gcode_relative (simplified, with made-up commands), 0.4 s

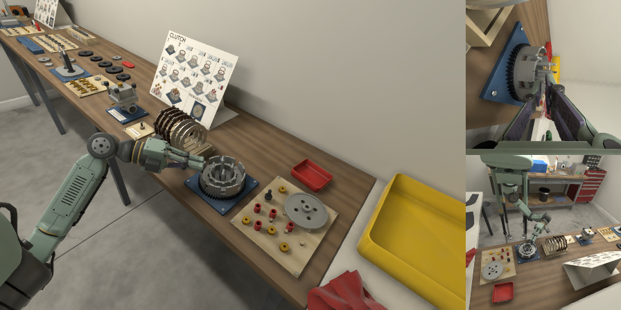R 633 159 82, 77 -58 -25, 20 -15 97, 7. Base. Camera 378 -246 547, 52 54 -66, 76 -64 8

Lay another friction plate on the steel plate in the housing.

G91 G1 X-4.5 Y1.7 Z19.6 A-0.8 B-1.0 C0.6 S8.4
